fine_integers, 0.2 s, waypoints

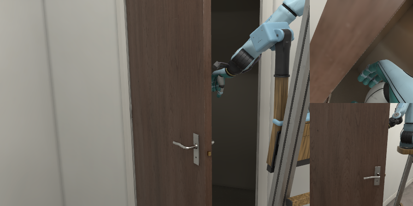R 557 169 1265, 30 6 -95, 95 -3 30, 44, tips 15 17 124, 21 76 125, 4 76 125, -12 77 122, -27 79 109. Camera -830 1043 1576, 90 -37 -21, -39 -92 -4
55710,16925,126549,20997,20618,3897,4392,1471,1710,12440,2094,7583,12529,434,7622,12497,-1238,7682,12169,-2747,7883,10937

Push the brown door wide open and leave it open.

57728,19275,128167,18952,22415,5060,4443,1468,1703,12440,2092,7631,12525,429,7691,12478,-1238,7666,12166,-2746,7893,10938
